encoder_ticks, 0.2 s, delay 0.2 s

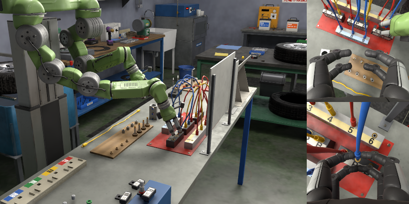R joints -29 24 33 36 23 -80 112, 640 119 56, 36 21 -91, 50 -87 0, 9, tips 18 -12 131, 18 13 131, -18 5 130, -18 -5 130. L joints -10 -66 89 90 18 -105 151, 439 204 186, 48 18 -86, 36 -93 0, 27, tips 18 22 131, 18 -22 131, -18 -21 131, -18 22 130. Torso joints 800. Base. Camera 1179 -1204 720, -43 84 -34, 89 45 1
1713,2323,2422,2454,2308,1136,3326,9,18,-12,131,18,13,131,-18,5,130,-18,-5,130,1937,1296,3064,3078,2249,858,3765,27,18,22,131,18,-22,131,-18,-21,131,-18,22,130,800,0,0,2048

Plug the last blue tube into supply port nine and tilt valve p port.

1711,2315,2415,2456,2297,1152,3325,0,18,9,115,18,-16,107,-18,-22,107,-18,23,106,1937,1296,3063,3078,2249,858,3765,27,18,22,131,18,-21,130,-18,-21,131,-18,22,130,800,0,0,2048
